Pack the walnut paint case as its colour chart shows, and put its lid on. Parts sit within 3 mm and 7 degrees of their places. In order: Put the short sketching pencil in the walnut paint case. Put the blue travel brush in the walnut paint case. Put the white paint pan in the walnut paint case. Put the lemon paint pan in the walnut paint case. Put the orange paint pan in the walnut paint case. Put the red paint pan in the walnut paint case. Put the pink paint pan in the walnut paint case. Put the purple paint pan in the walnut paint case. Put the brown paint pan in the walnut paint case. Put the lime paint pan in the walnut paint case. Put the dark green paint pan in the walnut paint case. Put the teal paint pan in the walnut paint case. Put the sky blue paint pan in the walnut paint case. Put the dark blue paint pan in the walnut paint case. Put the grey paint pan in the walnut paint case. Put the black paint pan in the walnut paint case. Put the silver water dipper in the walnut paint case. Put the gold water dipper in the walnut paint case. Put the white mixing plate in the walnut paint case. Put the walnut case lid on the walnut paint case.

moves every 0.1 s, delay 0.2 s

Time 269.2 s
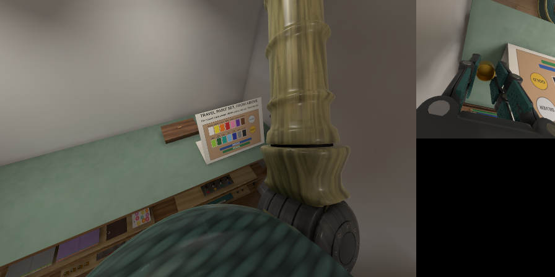C548 R603635429500600499408499460028e539496369 E467548

R476497552
R473506551
R473513549
R473522546
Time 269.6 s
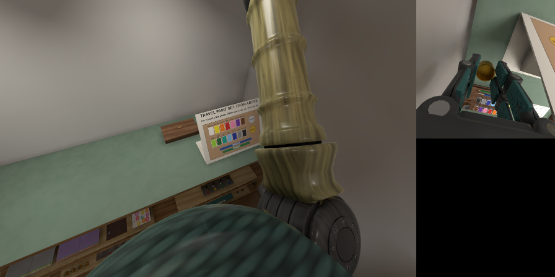C548 R594632452500600499408499460028e532507376 E467548

R475528543
R477535541502500500500
R481538540
R486538540
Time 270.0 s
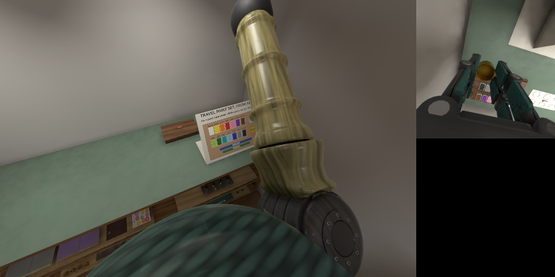C548 R582642471500600499408499460028e529524385 E467548

R490536540
R496532537
R499528532
R501522521
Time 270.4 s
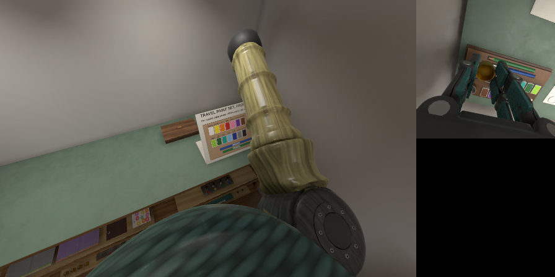C548 R576658489500600499408500460028e533547392 E467548

R502517511
R501508503
hold
R499498499
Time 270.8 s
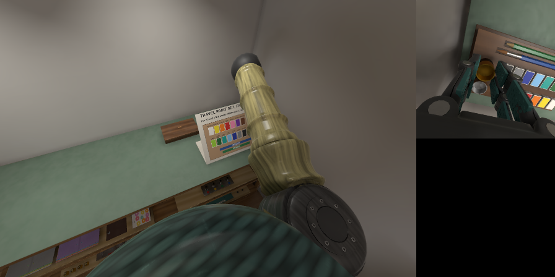C548 R576667497500600500408500460028e537559394 E467548

hold
hold
hold
R500499500
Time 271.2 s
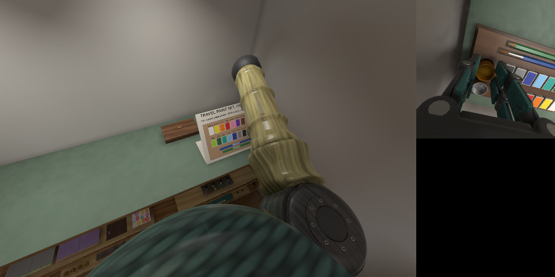C548 R576667497500600500408500460028e537559395 E467548

R500499500
hold
hold
R500499499
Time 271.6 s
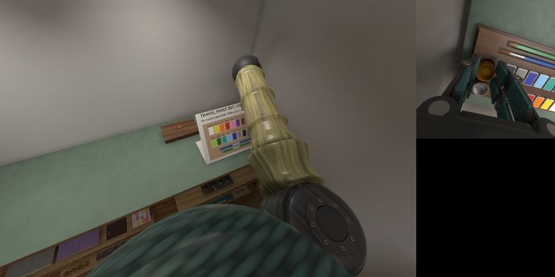C548 R577667497500600500408500460028e538559395 E467548

hold
R499500499
R498502498
R498503498500499500500
R499502499
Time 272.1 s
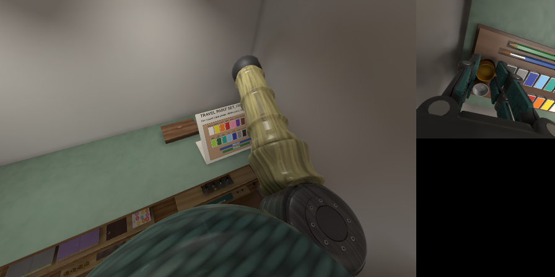C548 R576668497500600500408500460028e537559395 E467548

R500501499
R500502499
R500502499
R500502499
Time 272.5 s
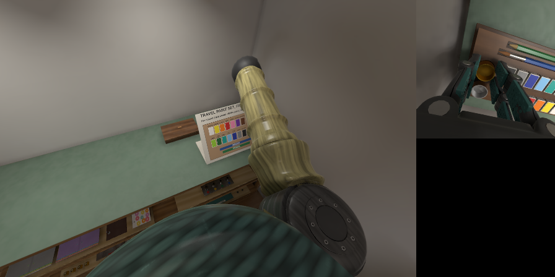C548 R576669497500600500409500459028e537560395 E467548

hold
R499500500
hold
hold
